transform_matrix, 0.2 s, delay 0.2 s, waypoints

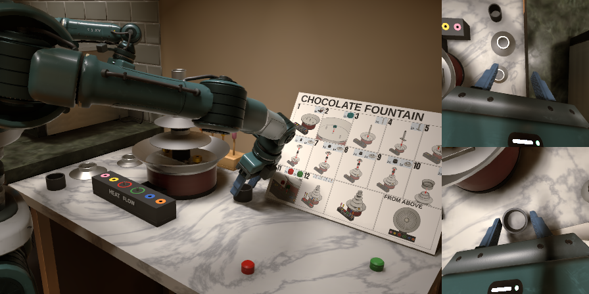R 571 -108 34, -10 49 -87, 98 18 -1, 60. L 400 362 212, -43 0 -90, -1 100 0, 70. Base. Camera -63 -882 487, 55 77 -32, 81 -58 1
right matrix: -0.157 0.983 -0.097 0.571 0.855 0.184 0.485 -0.108 0.495 -0.007 -0.869 0.034; gripper: 0.060
left matrix: -0.904 -0.007 -0.428 0.400 -0.006 1.000 -0.005 0.362 0.428 -0.002 -0.904 0.212; gripper: 0.070
base: 0.000 0.000 0.000

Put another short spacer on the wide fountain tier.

right matrix: -0.157 0.983 -0.095 0.571 0.855 0.184 0.484 -0.107 0.494 -0.005 -0.870 0.032; gripper: 0.020
left matrix: -0.904 -0.008 -0.428 0.401 -0.006 1.000 -0.005 0.362 0.428 -0.002 -0.904 0.212
